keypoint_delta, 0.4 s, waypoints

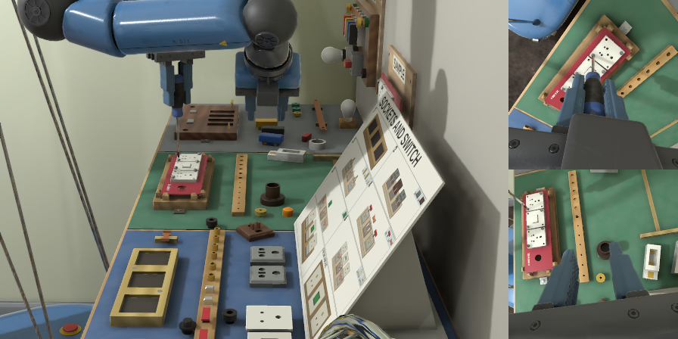R 21 329 1207, 0 75 67, 100 1 0, 37. L -139 358 1393, 0 100 0, 87 0 49, 22. Base. Camera 510, 0 34 94, 100 -1 0

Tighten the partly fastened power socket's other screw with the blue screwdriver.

R500500500504500500495500500 L500507499483500486518500516 B500500500
